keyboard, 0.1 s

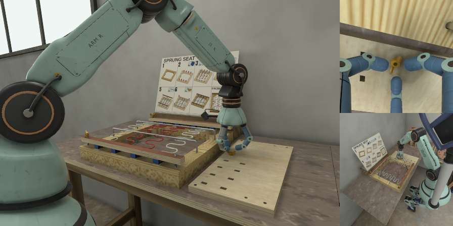R 199 263 694, 0 100 0, 78 0 63, 26, tips 0 -21 132, 18 10 133, -18 11 132. Base. Camera 283, -1 18 98, 100 4 0

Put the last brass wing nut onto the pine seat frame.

> f6 x1
